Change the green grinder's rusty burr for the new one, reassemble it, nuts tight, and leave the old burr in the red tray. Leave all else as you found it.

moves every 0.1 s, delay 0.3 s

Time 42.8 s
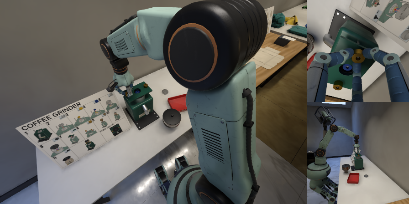C553 R462617353500600500436500577018t500483646i514510646m484507646e517523294 E478553

R500499499500440500500
R500499499500440499500i482484488m521495489
R500499499500440499500
R500499499500440500500
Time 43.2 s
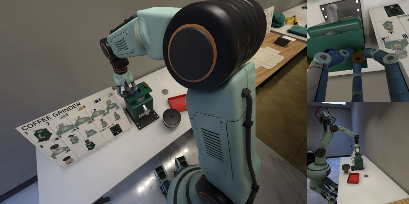C553 R462617353500600500400500498018t500483646i514510646m484507646e517523294 E478553

R500499499500440500500
R500499499500440499500
R500499499500439499500
R500499499499440500500
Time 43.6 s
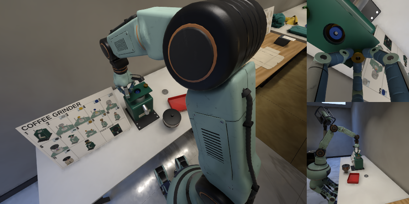C553 R462617353500600500440500420018t500483646i515509647m485508646e518523294 E478553

R501499499499444500500
R501499499500465500500
Ri481484487
hold
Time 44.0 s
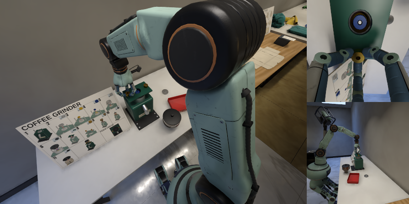C553 R461617353500600500525500403018t500483646i515509647m485508646e517523294 E478553

hold
R501499499500501500500t500508496i490492494m511497495
R501499499500503500500t500501500i499501500m500499500
R501499500500504500500t500498500i501502500m497500500
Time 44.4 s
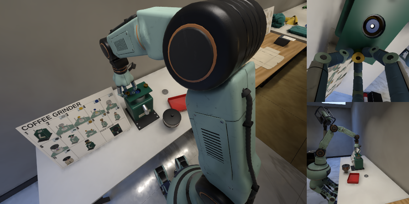C553 R462617353500600500554500416018t500483647i516508647m486509646e517523294 E478553

R501500500500509500500t500496500i503503500m496501500
R500500500500527500500t500494499i505505499m494503499
R500500500500546500500t500494499m494503500
R500500500500554500500t500497500i503503500m496502501
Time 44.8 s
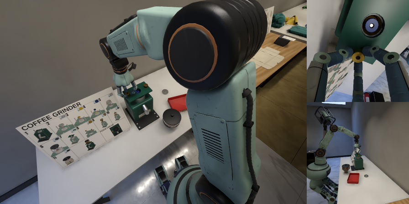C553 R462617353500600500551500414022t500481647i517508647m484510647e518523294 E478553

R500500500500556500500i501501500m498501501
R500500500500556500500
R500500500500556500500
R500500500501556500500
